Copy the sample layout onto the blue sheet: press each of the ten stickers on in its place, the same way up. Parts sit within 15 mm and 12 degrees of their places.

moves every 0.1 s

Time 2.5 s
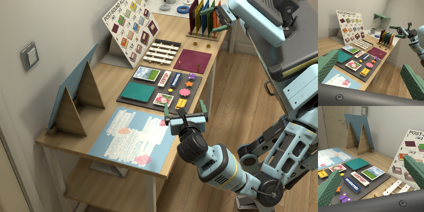C541 R553723656410506457457469585110e659766653 L519714497493507599599494508110e584757441

hold
B502502496
B509506485
B518513471
B528519457
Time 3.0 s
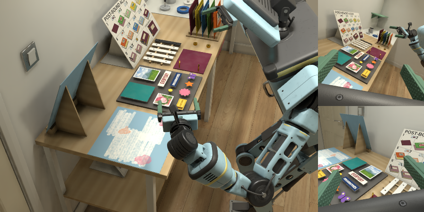C541 R555723657408506462462469587110e660766649 L512714501498508600600494502110e576757440

B535523446
B541526436
B545529430
B548531426
B548530426
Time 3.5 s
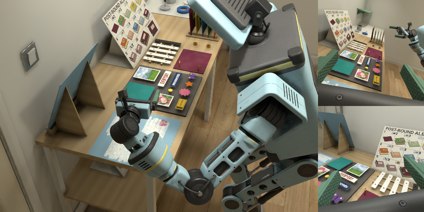C541 R560723658401506487485469594110e660766625 L479714517524507597597494477110e529757443

B546529429
B541526435
B536523443
B529519454
B520514467
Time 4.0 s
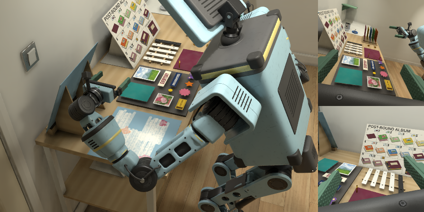C541 R565723658401506508506469595110e656766604 L456715538544507590590493457110e486757456

B511508482
hold
hold
hold
hold
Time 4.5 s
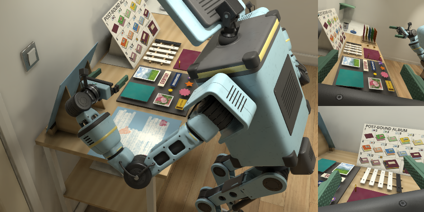C541 R566723659401506510507469595110e655766601 L455714540545507589589494455110e481757458

hold
hold
hold
L496484502495495500500
L490468503489491500500
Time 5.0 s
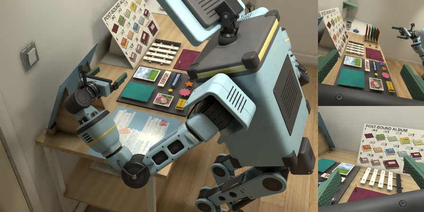C541 R566723659401506510507469595110e655766601 L453710541541512590591491460110e480755458

L486460504486489501500
L482460506486488500500
L476461508486488500500
L471464509486488500500
L465472511485487501500
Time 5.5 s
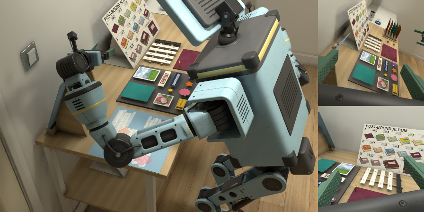C541 R566723659401506510507469595110e655766601 L441690545521536591597484484110e466730459

L461480513485487501500
L459488514485488501500
L460495514485488501500
L464499513485488501500
L469501511485488500500
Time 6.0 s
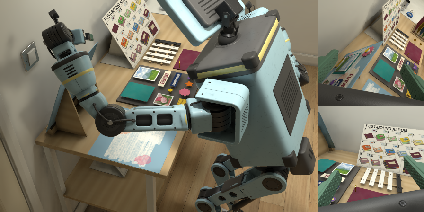C541 R566723659401506510507469595110e655766601 L420685551502561579598484510110e461708471

L473502510485488500500
L475502508485488501500
L478502507485488501500
L481501506484489501500
L484500506484489500500
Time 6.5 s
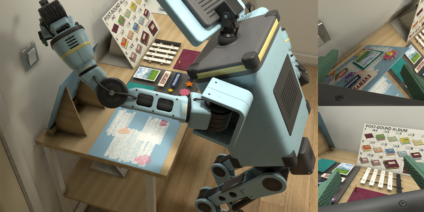C541 R566723659401506510507469595110e655766601 L408685554487580558593490535110e462691484

L486499505485488500500
L487499504486489501500
L488498503486490501500
L492499501490493500500
hold
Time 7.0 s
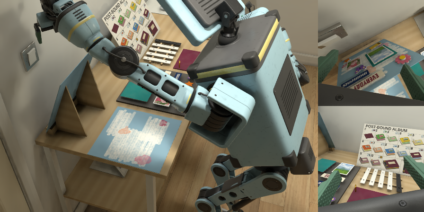C541 R566723659401506510507469595110e655766601 L402684555479591536586499551110e470674501

L499502500499499501500
hold
L500501501500500500500
hold
hold
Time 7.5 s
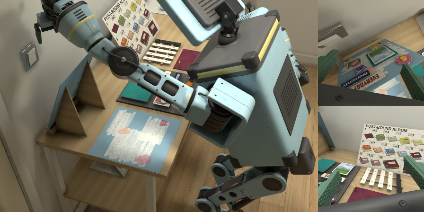C541 R566723659401506510507469595110e655766601 L402684556478591536586500552110e470674501

R493503495506495500460 L503501501497508503460
R485506490513489500460 L506503501494516506460
R479508487519484500460 L509504503492521508460
R477509485522481500460 L511505503492525510460
R476510483523480500460 L513504503491528511460
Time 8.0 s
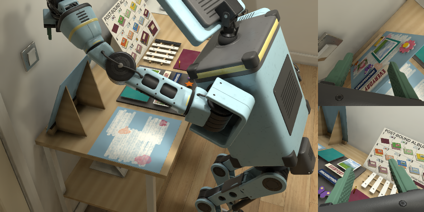C541 R556726653401506487485442580053e649769608 L407686557477592533597517518054e468678498

R475511482524479501460 L513504502491529511460
R475512482524479501500 L514503503491529510473
R476512483524479501500 L514503503491529510500e497505491
R477512483524479502500 L514502503492530510500e497504491
R477513484524479503500 L514502502492530510500e497505492
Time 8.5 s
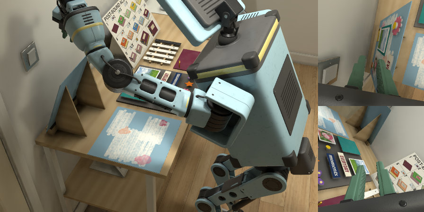C541 R543733643413517455464414537020e639770625 L414687558477592530586534461020e466682494

R477513484524478503500 L515502502493530510500e496505492
R477513485524478503500 L515502501493530510500e497506489
R477513485523479503500 L515501501494530509500
R478513485523479503500 L516501501494530509500
R478513486523478504500 L517500501494531509500e499498487
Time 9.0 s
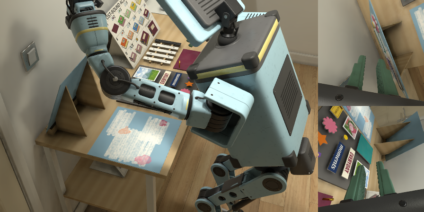C541 R531740635434538435466408481020e627764643 L423688559477592532544539419020e464685489

R478514487522478505500e470485528 L517501501494531509500e499496487
R478514487522477505500e467485527 L517499500495531509500e499500489
R479513487522477505500e465485525 L518501500496531508500e498505492
R479513488522477506500 L518501500496531508500e499501490
R478513488521477506500 L519501500497531508500e500497486
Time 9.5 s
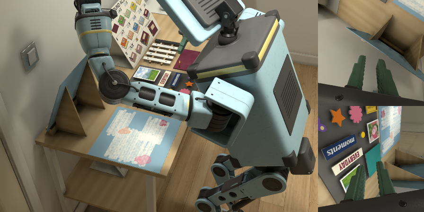C541 R519748628459560432494423436020e609756657 L432688560482592536485534407020e463684483

R478513489521476506500 L520500499498531508500
R479513489520476506500 L520501499498531508500
R479513490520476507500 L519504499498532508500
R478512490519476507500e462487505 L520504499499532508500
R478512490519475507500e465480508 L520505499501532508500
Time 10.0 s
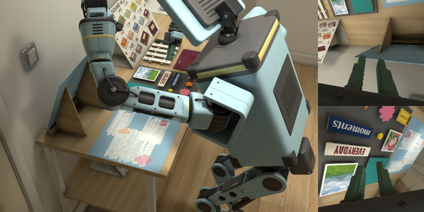C541 R507755622479580444535453419020e587751661 L443689559492590542431525432020e463687478

R479512491519475507500e467481505 L520506500502531509500
R479511492518475508500e468483502 L519509500502531509500
R479511492517474508500e469484500 L519511501502531509500
R480511492516474507500e470488497 L519515502503531509500
R480510492516473507500e472485497 L518517503505531509500
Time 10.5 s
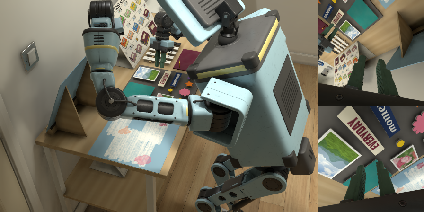C541 R496761618490593465576485437020e569742661 L453696560503588548402512484020e461694474

R480510493515473508500e475486496 L517521503506530509500
R480510493514473508500 L516523505507530510500
R481510493513472508500 L515527506507530511500
R482508494513471508500 L514531508507530511500
R483508495511471508500 L512535509507529512500e501526497
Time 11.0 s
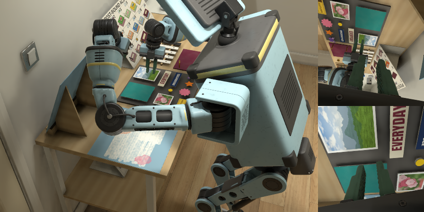C541 R486766614489598484598508484020e557738657 L462710563515583554408491539020e461708472

R485508495509471507500 L510537511507529513500e502525498
R487507495508470507500 L509540512507529513500e503530503
R489506495506469507500 L508542512507529514500e504532506
R492505497503469506500 L506544513506528515500
R494503498501469506500 L505545514505528516500
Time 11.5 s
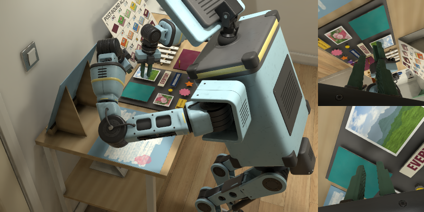C541 R480769612484598488590519540020e553736655 L466733570523581553446465577020e462723473

R496503498498468506500 L504548515504528517500
R498503498496468506500 L502549515504527517500
R498502499493470506500 L501549515503526518500
R498501499492472506500 L501548515502525518500
R496502498492474507500 L500544514501522517500
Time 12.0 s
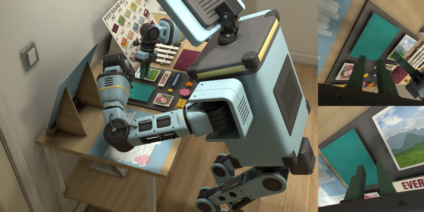C541 R478770611485594469552534578020e555737657 L467759578521586546502452588020e465734479

R495503497492478507500 L499539513501519516500
R494502497493483506500 L498531510501515513500
R494501498494487506500 L498524508500512510500
R497501499497493504500 L499513504500506506500
L500504502
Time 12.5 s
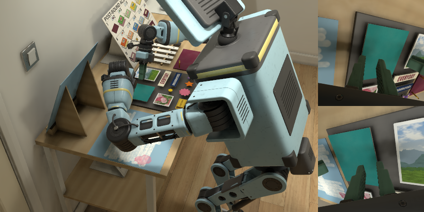C541 R476771610485589457529545584020e556739656 L466771582515589543529454584020e467738484

L500500500500500501500
hold
R500501500 L501502500
R501509498 L504512498
R502518496 L506521497
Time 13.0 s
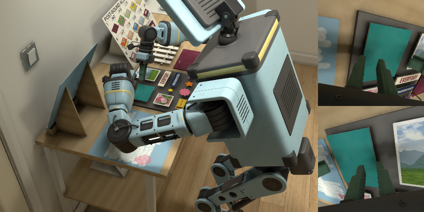C541 R476774610485589457529545584020e556740656 L467775581514589543529455584020e468739483

R502519496 L505522498
R500515498 L503517501
R500508499 L501510501
hold
R500500500
hold
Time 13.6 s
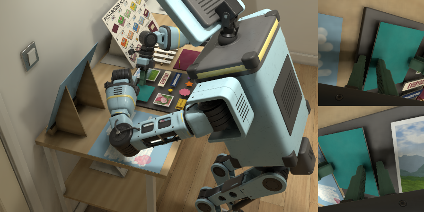C541 R476779609485589457529545584020e557743655 L469781581514589543529455584020e469743482

hold
R499500497 L501500503
R497500495 L502500506
R497501494 L502501506e499497505
R498500495 L502501505
R498500495 L502500505
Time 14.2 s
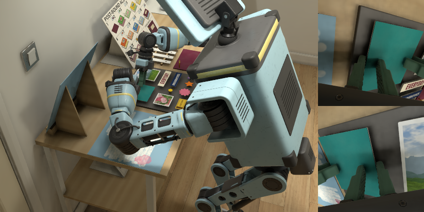C541 R475779607485589458529545584021e556743654 L469781584514589543529455584021e469742484

R498498495 L502498504
R499489494 L502488503
R499479491 L502478499
R498477480 L502477488
R498483468 L501483475
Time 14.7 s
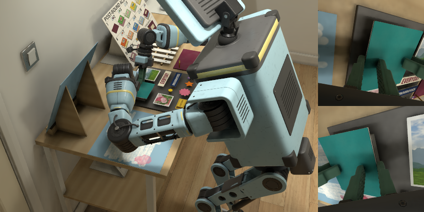C541 R475773603485590458529544585022e553741653 L469775581514590542529456585022e468740483

R498491456 L501491464
R498497450 L500498457
R498501447 L500502454
R498502446 L500502454
R499501446 L500502454
